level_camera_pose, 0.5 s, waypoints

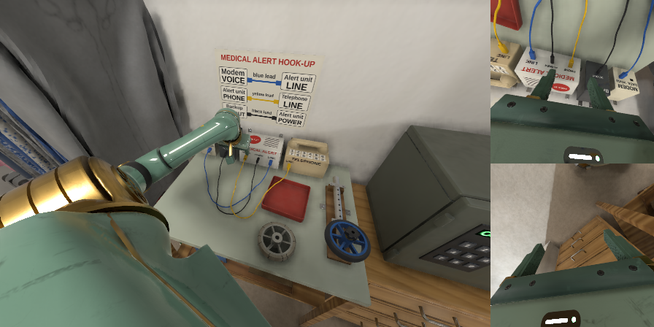R 451 635 -95, 0 100 0, -69 0 73, 110. L -25 444 553, 15 86 49, -96 0 29, 60. Base. Head 47 43. Camera 1411, 0 68 73, 100 0 0
R613659226500600500431500573110 L494611388515586549404500529060 B500500500 E500500

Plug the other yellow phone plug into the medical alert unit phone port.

L493608386515586548404500529060
